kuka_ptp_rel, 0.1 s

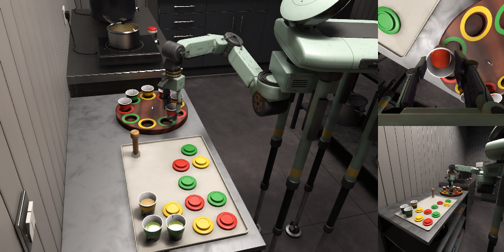R joints 74 105 -72 118 -68 98 -3, 615 -77 926, 0 1 -100, 78 -62 0, 50. Torso joints 585. Base. Camera 626 1120 1657, -6 -82 -57, -100 4 5

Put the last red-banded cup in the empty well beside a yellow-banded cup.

PTP_REL {A1 3.08, A2 -0.55, A3 -0.17, A4 0.09, A5 -0.54, A6 0.13, A7 -3.12}
GRIP(46.1)
